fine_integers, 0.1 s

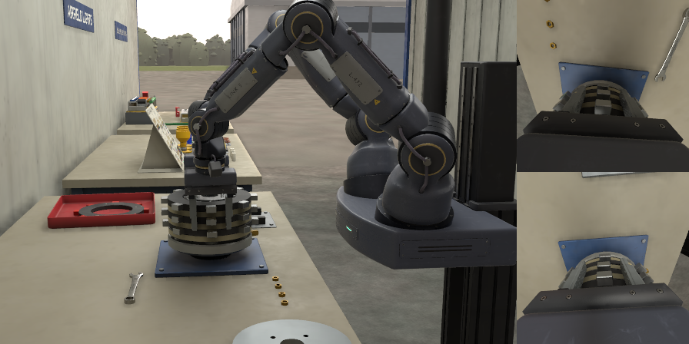R 493 -150 935, -1 6 -100, -100 -2 1, 63. L 488 54 934, -1 -6 -100, 100 2 -1, 64. Base. Camera 516 1374 1289, -10 -98 -18, -100 10 0
49331,-15025,93538,-22253,21730,767,6316,48826,5392,93358,21766,22207,-796,6359,0,0,0

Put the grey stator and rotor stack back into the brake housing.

49285,-12912,93478,-21867,21344,1341,6215,48901,3411,93427,21290,21835,-1323,6244,2,2,1
